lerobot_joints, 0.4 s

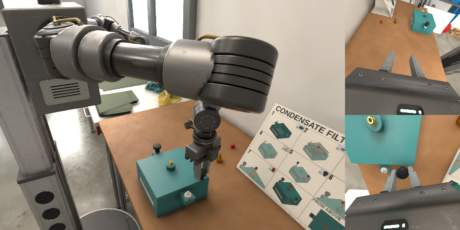R joints 95 57 -123 125 -64 -14 -134, 380 -371 955, 0 0 -100, 95 31 0, 30. L joints 79 60 -103 100 -29 36 48, 487 240 1035, -2 -85 -53, -100 1 1, 40. Torso joints 856. Base. Camera 81 -813 1454, 36 80 -48, 91 -41 0
{"right_j1.pos": 94.9, "right_j2.pos": 57.1, "right_j3.pos": -122.9, "right_j4.pos": 124.7, "right_j5.pos": -64.2, "right_j6.pos": -13.6, "right_j7.pos": -134.4, "right_grip.pos": 28, "left_j1.pos": 79.2, "left_j2.pos": 60.4, "left_j3.pos": -103.4, "left_j4.pos": 99.8, "left_j5.pos": -29.2, "left_j6.pos": 35.8, "left_j7.pos": 48.0, "left_grip.pos": 36, "t1.pos": 855.9, "forward.pos": 0.0, "left.pos": 0.0, "turn_left.pos": 0.0}

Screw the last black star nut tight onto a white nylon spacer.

{"right_j1.pos": 93.8, "right_j2.pos": 64.5, "right_j3.pos": -124.2, "right_j4.pos": 131.8, "right_j5.pos": -65.1, "right_j6.pos": -18.5, "right_j7.pos": -135.2, "right_grip.pos": 21, "left_j1.pos": 79.2, "left_j2.pos": 60.3, "left_j3.pos": -103.4, "left_j4.pos": 99.6, "left_j5.pos": -29.2, "left_j6.pos": 35.9, "left_j7.pos": 47.9, "left_grip.pos": 36, "t1.pos": 856.4, "forward.pos": 0.0, "left.pos": 0.0, "turn_left.pos": 0.0}
